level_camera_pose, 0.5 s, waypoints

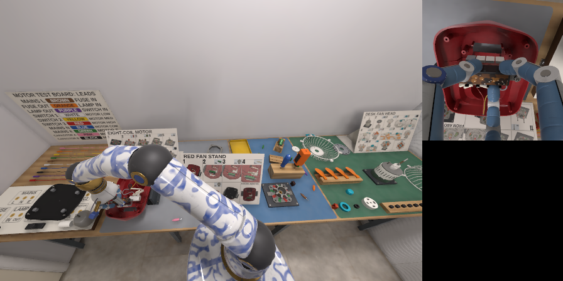R -428 655 253, 0 100 1, -93 0 37, 31, tips 0 -24 146, 17 8 144, -22 15 146. Base. Head -15 45. Camera 1612, 0 71 71, 100 0 0
R393664313500600501407500537031t500500500i500500500m500500500 B500500500 E500500

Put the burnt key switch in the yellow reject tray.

R393644313500600501407500537016t500503498i499501499m507494497 E501500
